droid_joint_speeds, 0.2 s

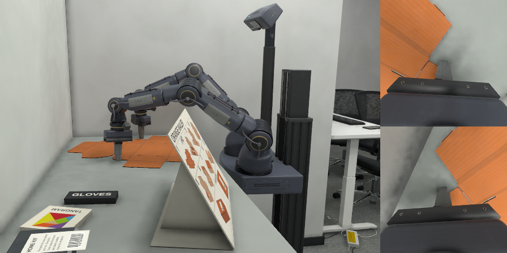R joints 1 42 -3 71 -25 68 -38, 572 -287 13, -1 -9 -100, -71 70 -5, 0. L joints -11 60 2 47 -27 79 -47, 645 135 13, 2 9 -100, 91 42 6, 0. Torso joints 369. Base. Camera 453 1565 422, -8 -98 -19, -100 8 1

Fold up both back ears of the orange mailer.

[-0.04, -0.03, 0.01, -0.01, 0.00, 0.06, 0.02, 1.00, -0.04, 0.00, 0.00, -0.06, 0.01, 0.07, 0.01, 1.00, -0.001, 0.000, 0.000, 0.00]
